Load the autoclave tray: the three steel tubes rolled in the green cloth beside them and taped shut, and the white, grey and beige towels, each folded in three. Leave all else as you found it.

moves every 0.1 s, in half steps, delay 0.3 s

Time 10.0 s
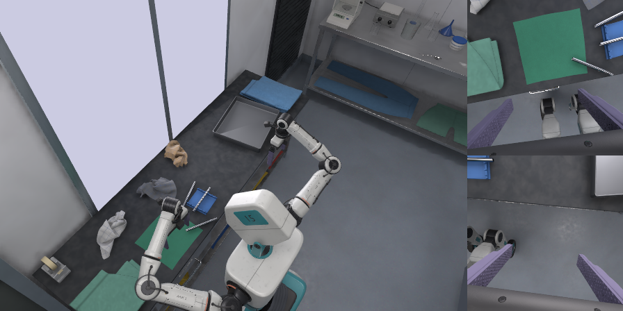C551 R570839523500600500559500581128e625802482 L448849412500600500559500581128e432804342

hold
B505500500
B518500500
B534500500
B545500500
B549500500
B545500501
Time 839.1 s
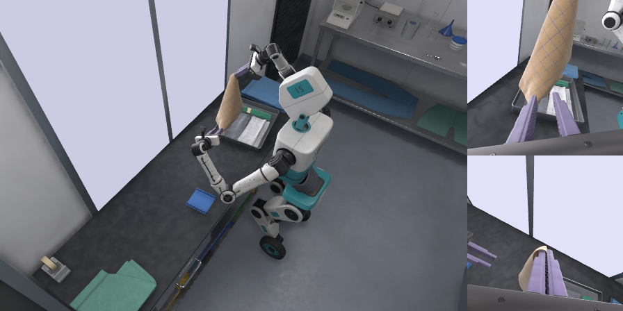C551 R510780614430570513518500598002e590790641 L493838569536537585591468475030e507871483

L506494503509506520497
L506494503507506517500
L506494503506504515500
L506496503504502513500
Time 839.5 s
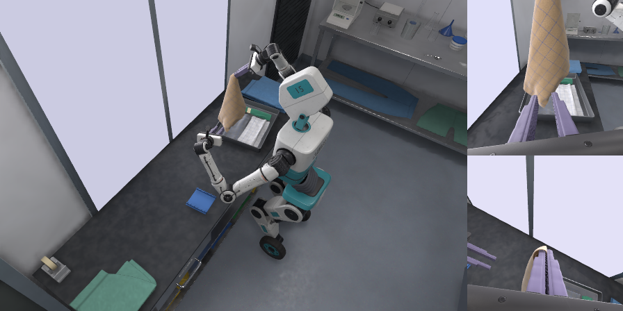C551 R510780614430570513518500598002e590790641 L494837570534537587594487469027e507872484

L504498501504502511500
hold
L500500500
hold
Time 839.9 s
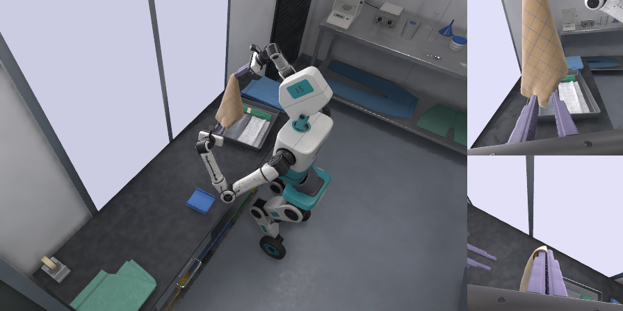C551 R510780614430570513518500598002e590790641 L495836571532538587594498466027e507872484

hold
hold
hold
hold
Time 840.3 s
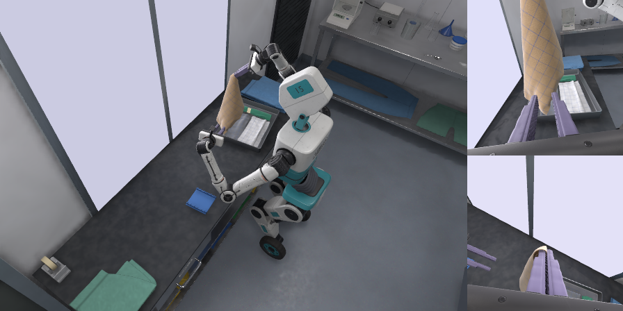C551 R510780614430570513518500598002e590790641 L495836571532537587594500466027e507872484

hold
hold
hold
hold
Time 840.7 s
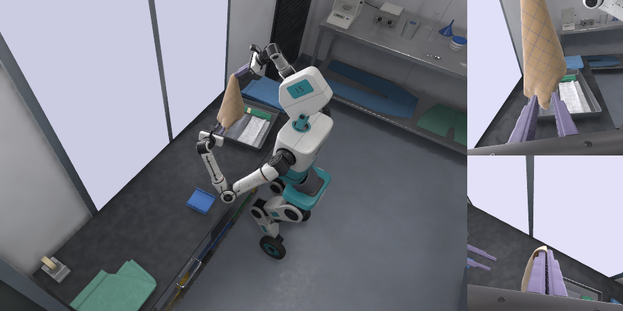C551 R510780614430570513518500598002e590790641 L495836571532537587594500466027e507872484

hold
hold
hold
hold
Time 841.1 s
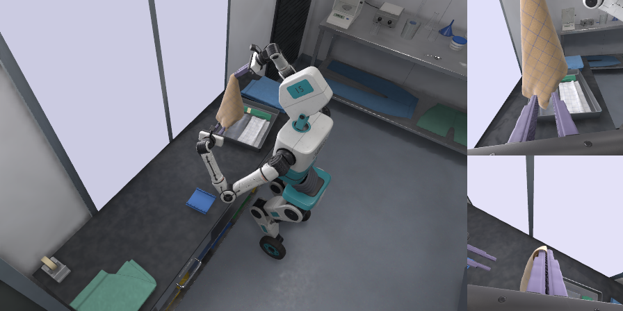C551 R510780614430570513518500598002e590790641 L495836571532537587594500466027e507872484

hold
hold
hold
hold
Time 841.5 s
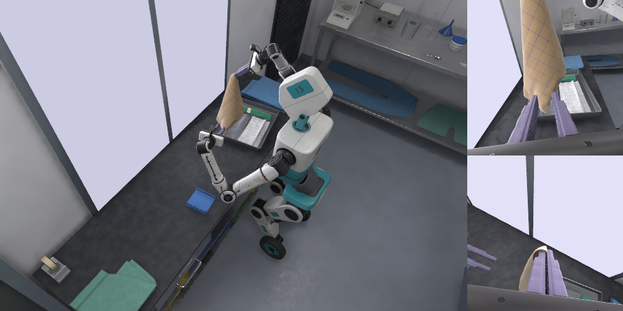C551 R510780614430570513518500598002e590790641 L495836571532537587594500466027e507872484

hold
hold
hold
hold
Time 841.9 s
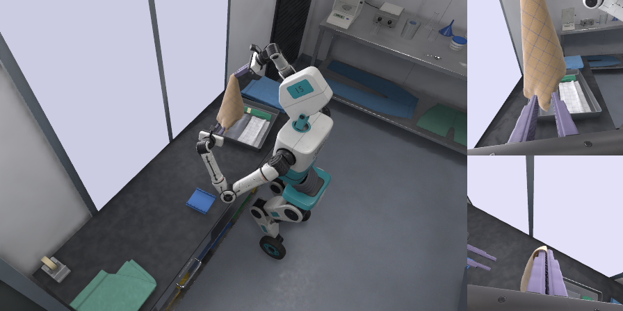C551 R510780614430570513518500598002e590790641 L495836571532537587594500466027e507872484

hold
hold
hold
hold
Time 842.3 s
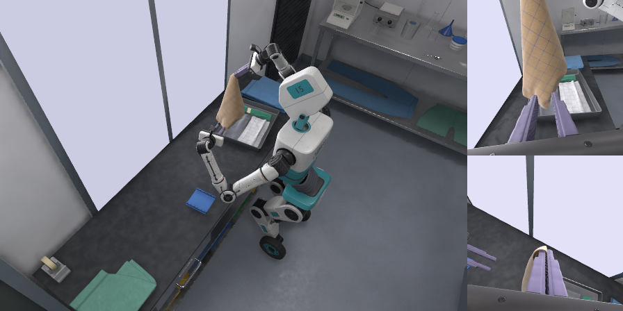C551 R510780614430570513518500598002e590790641 L495836571532537587594500466027e507872484

hold
hold
hold
hold
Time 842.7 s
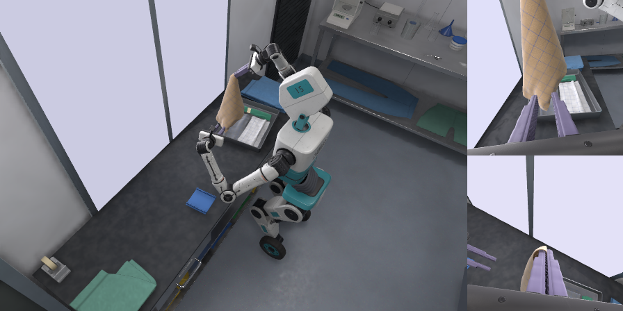C551 R510780614430570513518500598002e590790641 L495836571532537587594500466027e507872484

hold
hold
R514502502497502493500e510488500
R528504505494504487500e520476499
R540502505493506483500e525470498
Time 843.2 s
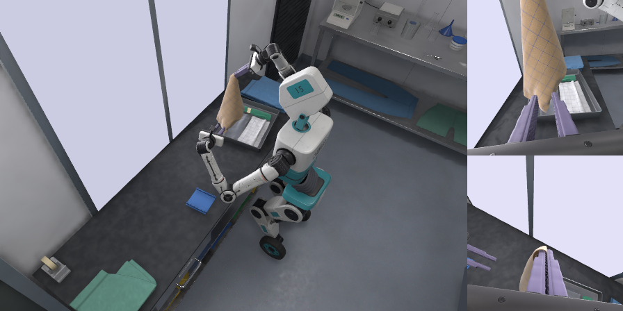C551 R510780614430570513518500598002e590790641 L495836571532537587594500466027e507872484

R546504506491508480500e525470498
R552506505492508478500e527470496
R556506505490508478500e529470497
R560504506490508476500e538462494
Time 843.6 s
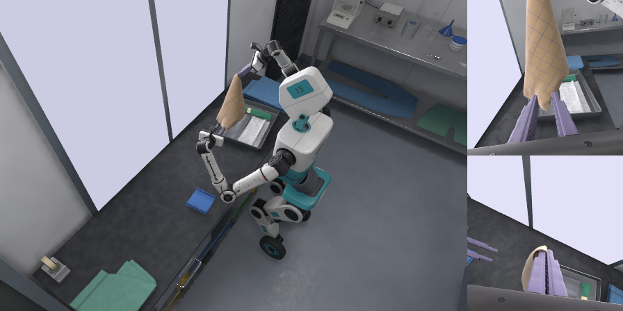C551 R517780615438578512522502598002e593786640 L495836571532537587594500466027e507872484

R560504506488510474500e546456490
R556504505488512476500e549454486
R552504505490512476500e546456481
R548504504490512478500e541460475
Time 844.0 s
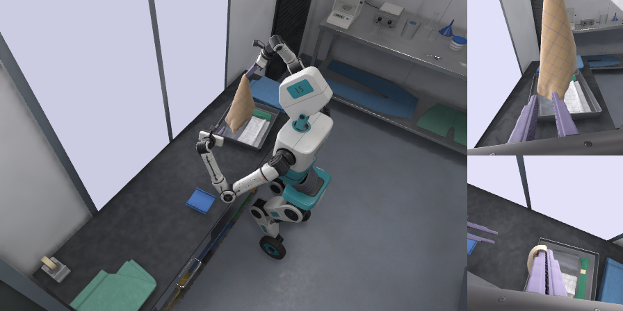C551 R529782616453588510528504596002e600779640 L495836571532537587594500466027e507872484

R540502503489512480500e534464469
R530502501491512482500e522468465
R520502499492514485500e513470462
R511502498494516487500e507476461
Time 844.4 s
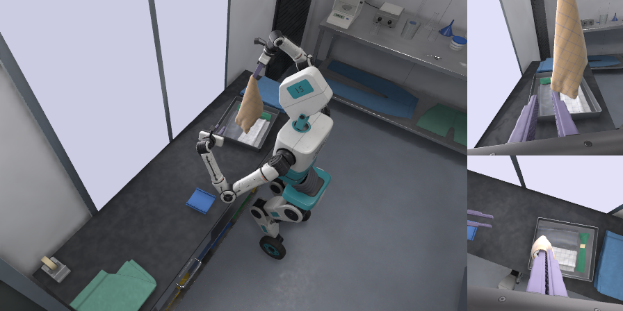C551 R540783618470595506538506592002e610769636 L495836571532537587594500466027e507872484

R504500499494518489500e501482460
R502500500495522493500e499486467
R502500500495524495500e500490474
R502502498492526497500e500492478
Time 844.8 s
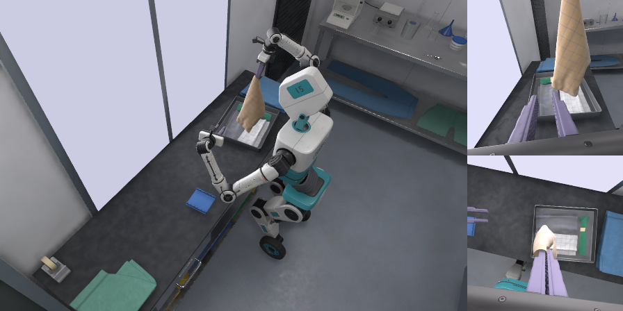C551 R544783618482598503549506587002e614763628 L495836571532537587594500466027e507872484

R500502498492530497500
R500500498492532499500
R500500498492532499500e501496494
R500502500492534499500
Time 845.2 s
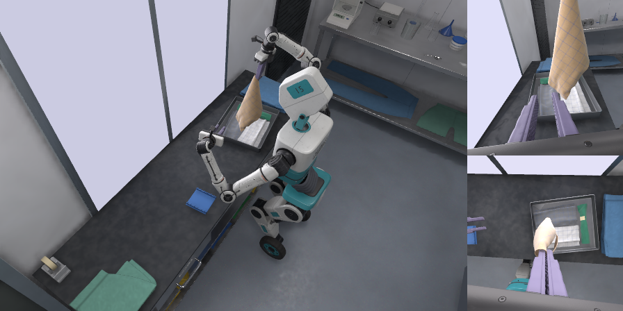C551 R544783617486599501565508576002e614761622 L495836571532537587594500466027e507872484

R500500498492536501500
R500500498490536500500e502504513
R500500498490534500500e499508520
R498502500490534500500
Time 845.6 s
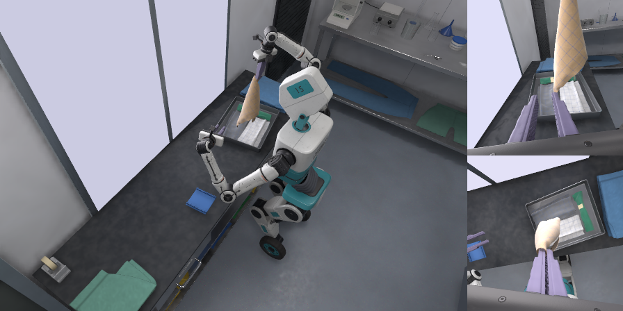C551 R544783617487599499582511556002e614760621 L495836571532537587594500466027e507872484

R498502500489534502500
R500500498489534502500e506506515
R501498496488532500500
R498500498488528500500
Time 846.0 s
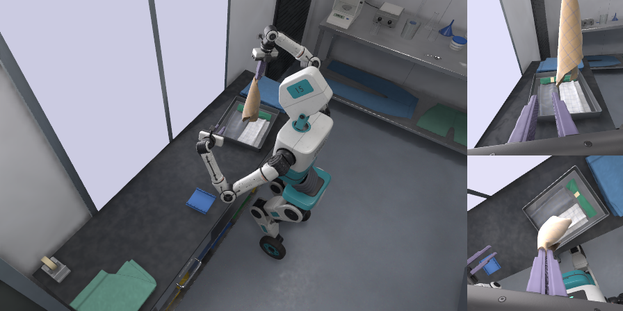C551 R544784617486599495594515532002e614761624 L495836571532537587594500466027e507872484

R498500498488526500500
R497498495486526502500e503506521
R493498495486524502500
R490500496484524501500
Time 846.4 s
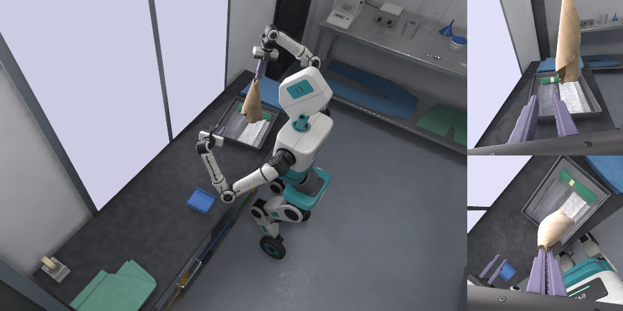C551 R544783616484598490598517508002e615762626 L495836571532537587594500466027e507872484

R487498492484524501500
R483498491482524501500e493512519
R479498492482524501500e490516523
R477498492481524503500e493514519
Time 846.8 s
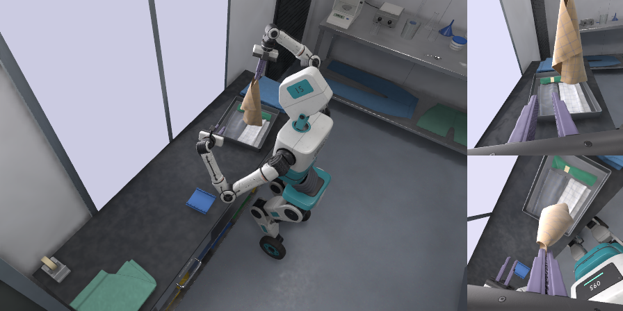C551 R542783615480596482598517488002e615763630 L495836571532537587594500466027e507872484

R475498490479524503500e493514515
R474496487479524503500e493514517
R471496489481524503500e493512517
R473498489482524501500e493512515
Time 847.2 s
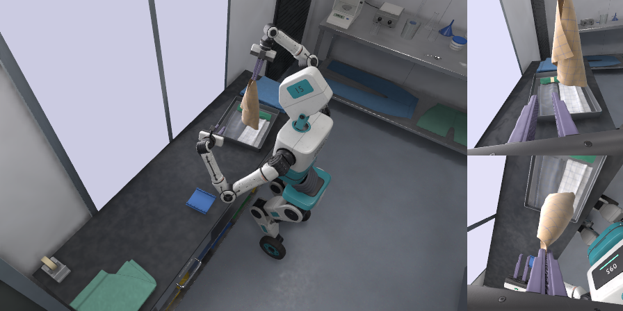C551 R538783613475593472593515468002e614766633 L495836571532537587594500466027e507872484

R471498491482522501500e493514517
R471496491481520503500e495510515
R473496489483520503500
R475496492484518501500
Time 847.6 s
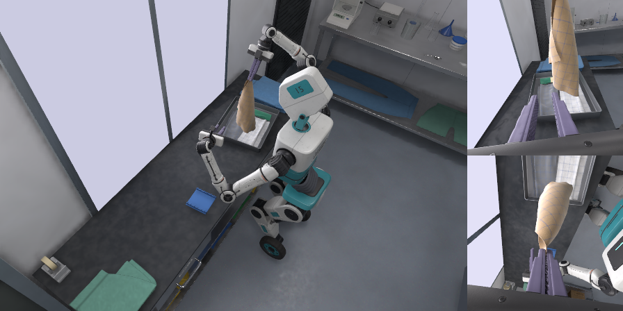C551 R532782610469588464586510450002e612769637 L495836571532537587594500466027e507872484

R477496492486516502500
R479498494487514502500
R483498495489514502500
R487498496490512500500e494510511
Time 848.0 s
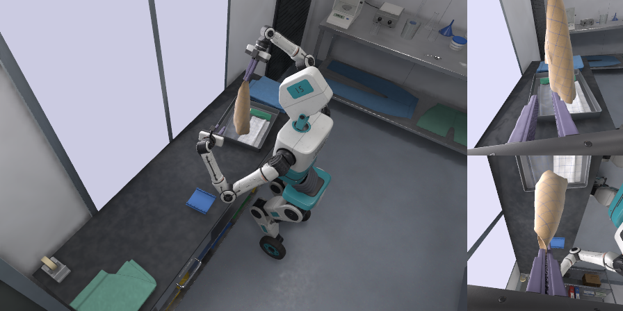C551 R526781608463583458578503437002e611771639 L496836571532537587594500466027e507872484

R490498496492508499500e492510509
Re495506503
hold
hold
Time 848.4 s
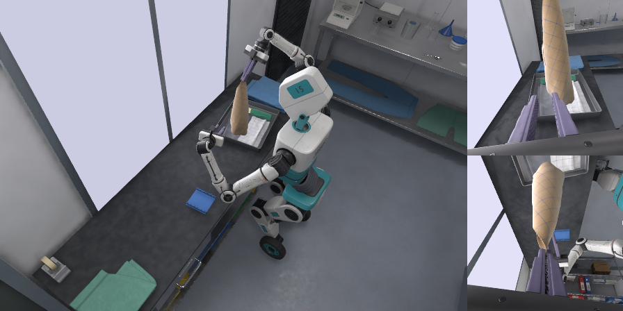C551 R523781607458579455572498430002e611772641 L496836571532537587594500466027e507872484

R498500500
hold
hold
hold
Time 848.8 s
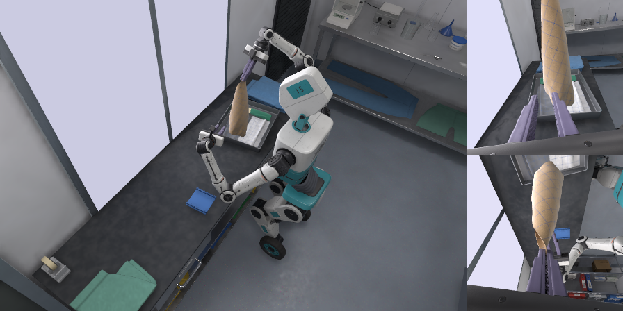C551 R522781607458579455571498430002e610773641 L495836571532537587594500466027e507872484

hold
hold
hold
hold
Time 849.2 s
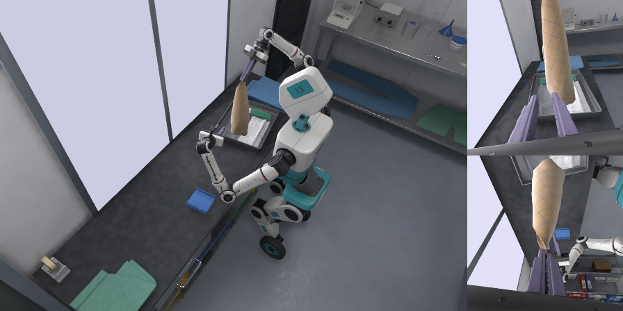C551 R522781607458579455571498430002e610773641 L495836571532537587594500466027e507872484

hold
hold
hold
hold
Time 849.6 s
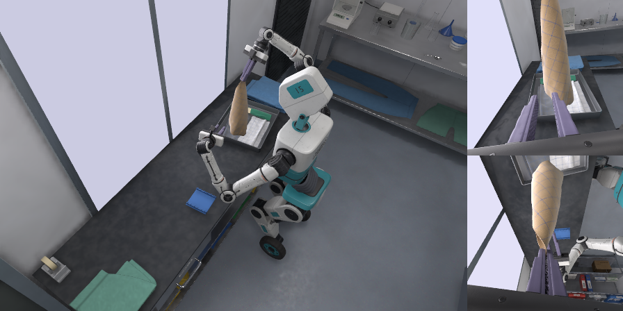C551 R522781607458579455571498430002e610773641 L495836571532537587594500466027e507872484

hold
hold
hold
hold
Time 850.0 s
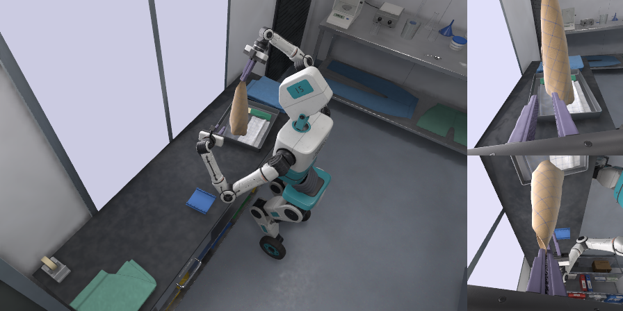C551 R522781607458579455571498430002e610773641 L495836571532537587594500466027e507872484

hold
hold
hold
hold
hold
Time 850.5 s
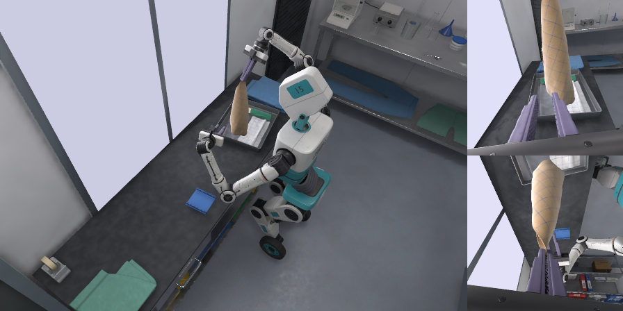C551 R522781607458579455571498430002e610773641 L495836571532537587594500466027e507872484

hold
hold
hold
hold
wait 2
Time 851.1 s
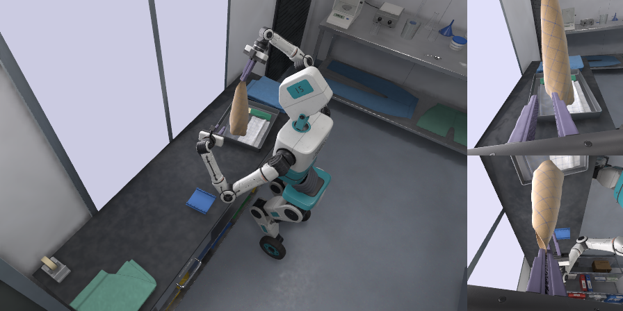C551 R522781607458579455571498430002e610773641 L495836571532537587594500466027e507872484

hold
hold
hold
hold
hold
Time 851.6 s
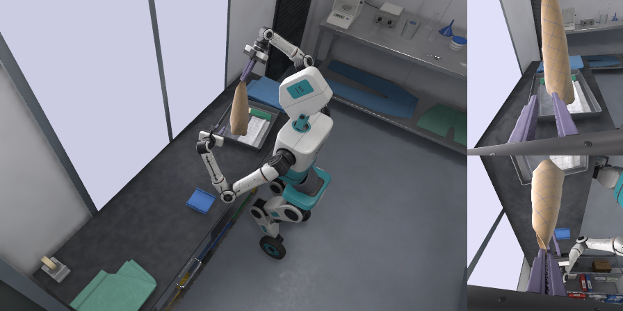C551 R522781607458579455571498430002e610773641 L495836571532537587594500466027e507872484

hold
hold
hold
hold
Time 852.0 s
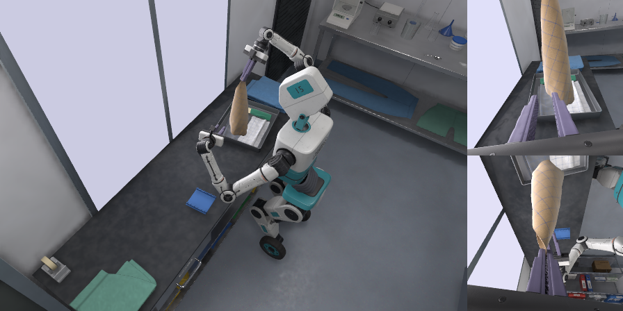C551 R522781607458579455571498430002e610773641 L495836571532537587594500466027e507872484

R498500500501500504500 L497500504500504500500
R496500501501500506500 L494500509500506500500
R495498503503498509500 L492498513500508500500
R495498503502498511500 L490498512500508500500
R494500501502498513500 L487498514500510500500
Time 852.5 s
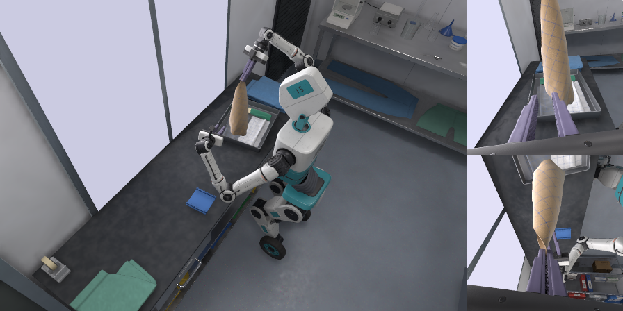C551 R522781607457578456571500430002e611773642 L495836571533537587593500464027e507872485

R491498503502496513500 L487498516500510500500
R491498505504496513500 L487500518500510500500
R491498503504496515500 L487500516500512500500e485478514
R491498503504498515500 L487498516500512500500e484472509
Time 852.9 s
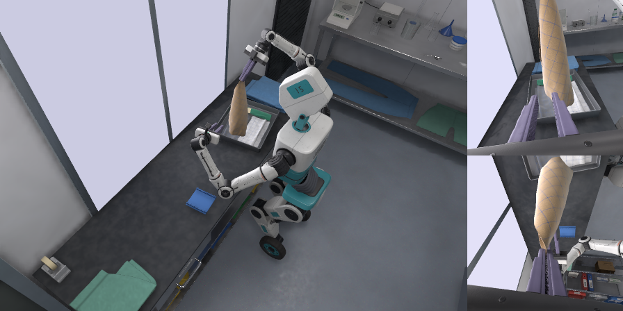C551 R521781607451575456572507431002e613774644 L493835574540537584590500457027e504869489

R491498503504498515500 L485498518500512500500e485472514
R491500503504496515500 L485498518500512500500e487474518
R491500503504496515500 L485498518500510502500e487474518
R491498505502496514500 L487498518500510502500e489472518
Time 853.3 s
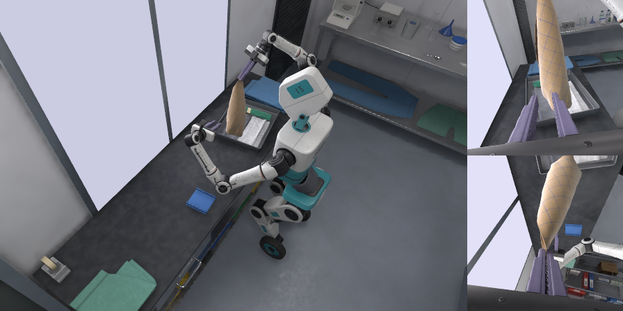C551 R519780608444571457573516433002e616775647 L490835578547537580586499449027e501864493

R493498503502496514500 L487498516500510500500e489472518
R493498503504498513500 L487500516500510500500e491474519
R494498501504498511500 L487500514500510500500e491474519
R494496501502498511500 L490498512500508500500e491474515
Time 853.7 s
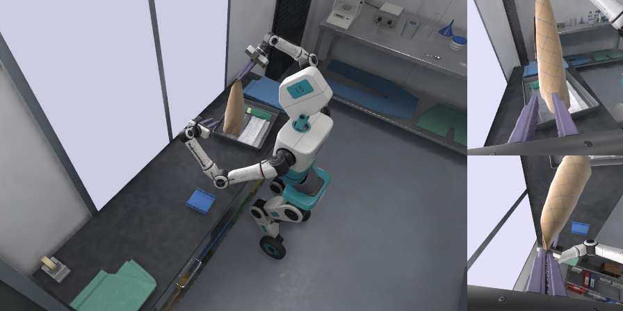C551 R517780609438565456572525436002e619777651 L487835582554537575581500442027e498858497

R493500503501498508500 L492498511500506500500e494478511
R496500501501498506500 L492500509500504500500
R498500502501498506500 L495500505500504500500
L497500504
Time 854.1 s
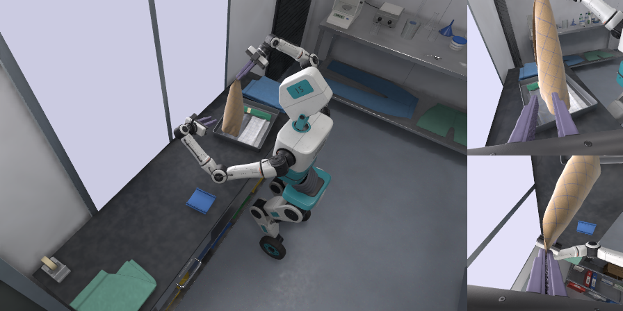C551 R515780609433561457571533437002e621779653 L484834585560537571577500436027e495852501

hold
hold
hold
R498500500502500500500
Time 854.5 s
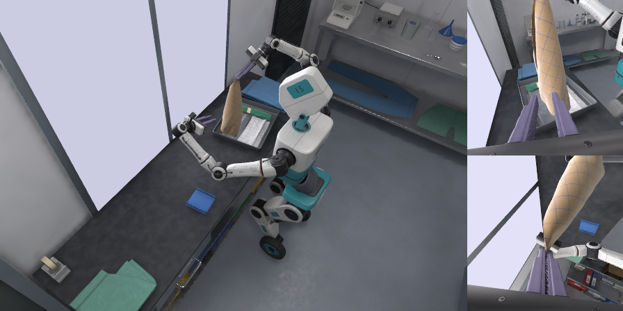C551 R515780609432559456570535438002e622780655 L483834586562537570575500434027e495849504

hold
hold
hold
hold
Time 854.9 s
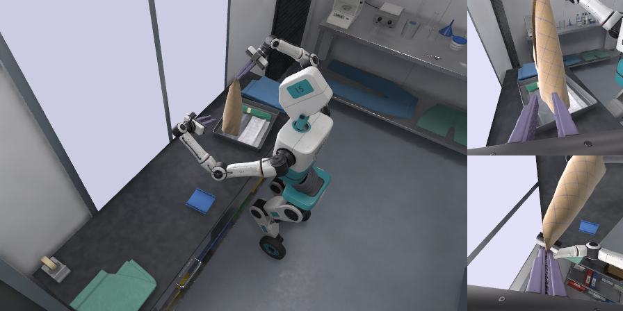C551 R515780609432559456570536439002e622780655 L483834586561537570575500434027e495849504

hold
hold
hold
hold
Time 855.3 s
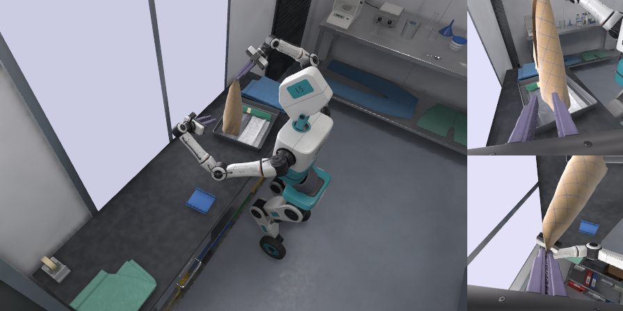C551 R515780609432559456570536439002e622780655 L483834586561537570575500434027e495849504

hold
hold
hold
hold
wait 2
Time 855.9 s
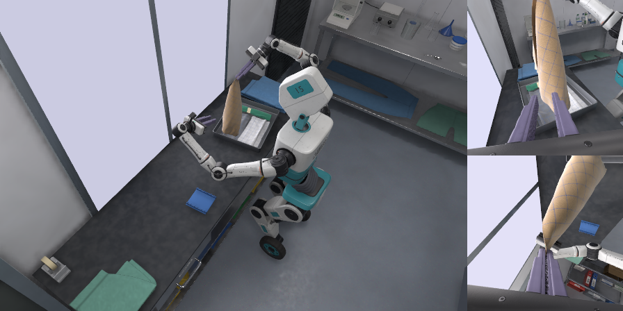C551 R515780609432559456570536439002e622780655 L483834586561537570575500434027e495849504

hold
hold
hold
hold
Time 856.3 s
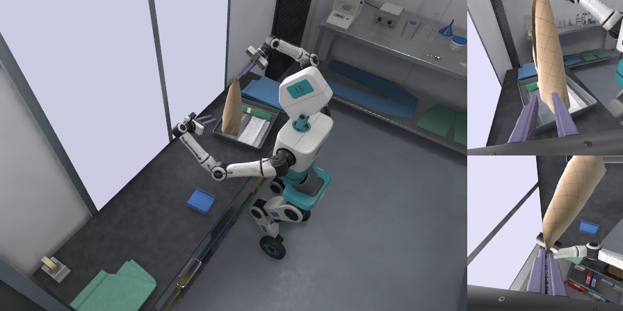C551 R515780609432559456570536439002e622780655 L483834586561537570575500434027e495849504

hold
hold
hold
R502500498500498500500 L503492505
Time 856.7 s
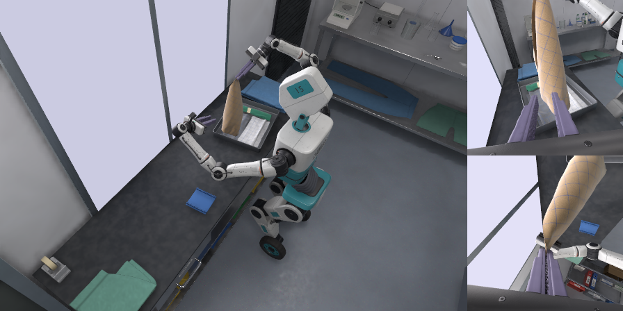C551 R515780609432559456570536439002e622780655 L483834586561537570575500434027e495849504

R502500498500496500500 L509484510502500500500
R502498498500494500500 L512478514502500498500
R503498496500494500500 L513474516502500498500
R503500494500492500500 L513472516502500498500
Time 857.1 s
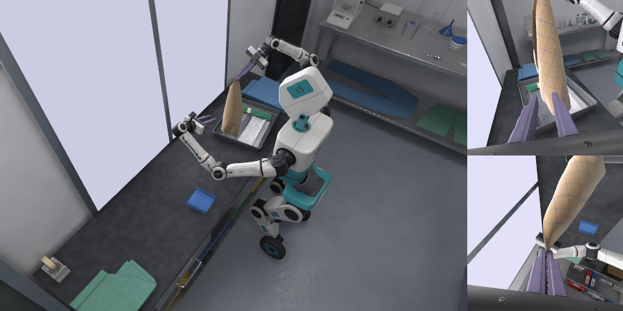C551 R515780609432559456571536439002e622780655 L483833586561537570575500434027e495849504

R503500494500492500500 L515470519503502496500
R503500496500492500500 L517466519503502496500
R503500496500490500500 L519466521505500497500
R505500495500490502500 L519464521
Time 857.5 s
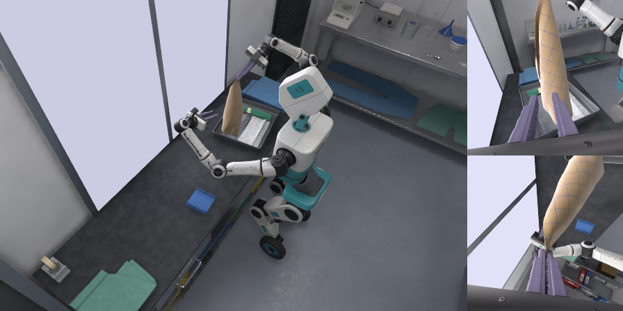C551 R515780608435559452574536443002e621781655 L486828590562535570575500434027e495848507

R505500495500490500500 L517464521503500496500
R505500495500490500500 L519464521503502496500
R503500494500490500500 L518464523505502497500
R503500494500490500500 L517464521
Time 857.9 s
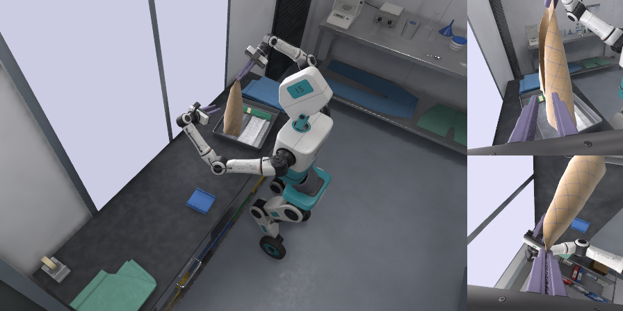C551 R516780607438559448578536448002e619782655 L490820594563532571575500434027e495845510

R503500494500492500500 L517466519502500498500
R503500496500492500500 L515470519503500496500
R504500499500492500500 L513474518503500496500
R503500496500494500500 L511474516
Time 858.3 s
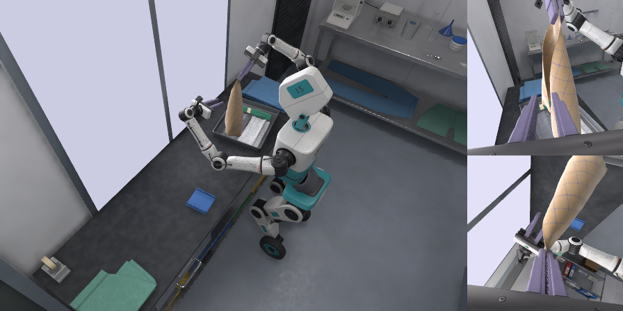C551 R517780606442559443581536454002e617783655 L494812599564529571574500433027e495842515

R503500496500494500500e487510502 L512478512502500498500
R503500496500494500500e485514504 L510482510
Re489512504 L507488509502500498500
L503492505
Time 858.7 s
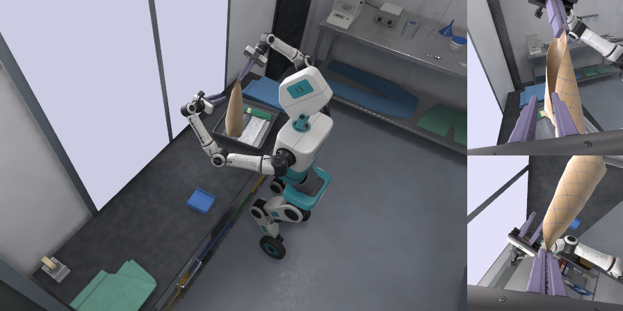C551 R518780606445559441584536458002e615784655 L497806603565527571574500433027e495839519

hold
hold
hold
hold
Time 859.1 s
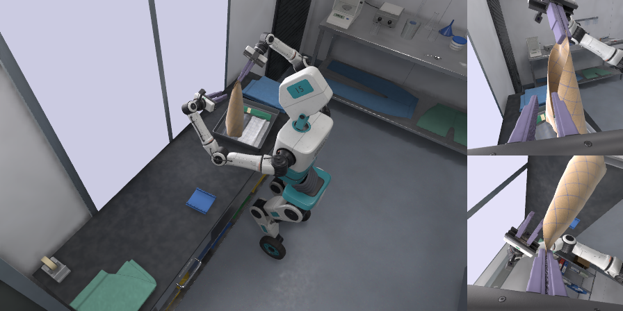C551 R518780605446559439584535460002e613786656 L498804605565526571574500433027e495838520

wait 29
L507504507
L516506513
L521508518
L521508518
L519508518
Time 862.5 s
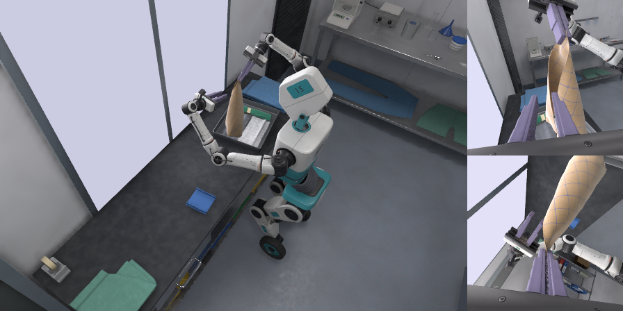C551 R518780605446559440584535460002e613786656 L499804605565526572574500433027e495838520

L517506517
L517506517e502506500
L517506517
L516506515
